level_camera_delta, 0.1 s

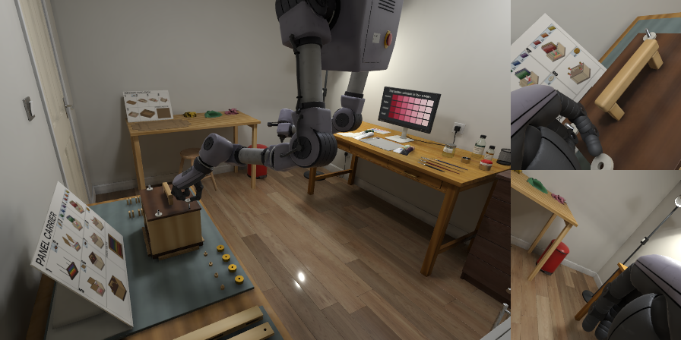R 156 438 1478, 5 95 32, 7 -32 94, 12, tips 15 34 124, 22 60 125, 5 61 126, -11 40 66, -27 38 60. L -217 471 823, 0 100 0, 99 0 11, 7, tips 15 -30 108, 22 -59 110, 5 -45 63, -12 -42 56, -28 -40 52. Base. Camera 669, 1 39 92, 100 -2 0

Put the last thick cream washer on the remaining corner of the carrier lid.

R500500500500500500501t500500500i500500500m500499500r500500499l500500500 L500501500500500500493t502493498i499507496m500500500r500500500l500500500 B500500500
